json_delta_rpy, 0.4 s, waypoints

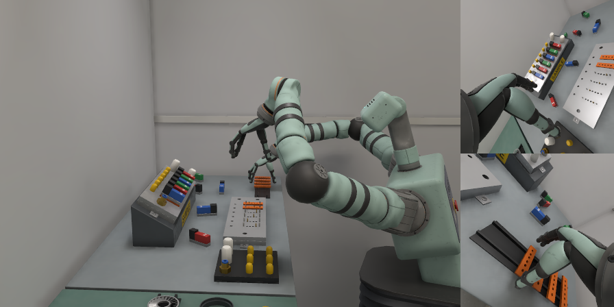R 656 -255 42, 0 0 -100, 95 32 0, 80, tips 13 -7 104, 18 86 105, 3 86 105. L 504 247 266, 0 0 -100, -100 0 0, 81, tips 13 10 103, 18 -89 104, 3 -90 105. Base. Camera 53 1368 549, 41 -89 -22, -91 -42 0

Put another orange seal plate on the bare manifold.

{"right": {"position": {"x": -1.8, "y": -0.8, "z": -10.0}, "rotation": {"roll": 0.0, "pitch": 0.1, "yaw": 1.5}, "grip": 0.94, "thumb": {"thumb_x": 0.0, "thumb_y": 4.0, "thumb_z": 0.0}, "index": {"index_x": 0.0, "index_y": -3.0, "index_z": 0.0}, "middle": {"middle_x": 0.0, "middle_y": -3.0, "middle_z": 0.0}}, "left": {"position": {"x": 0.1, "y": 0.7, "z": -0.2}, "rotation": {"roll": 0.0, "pitch": -0.1, "yaw": 0.0}}}
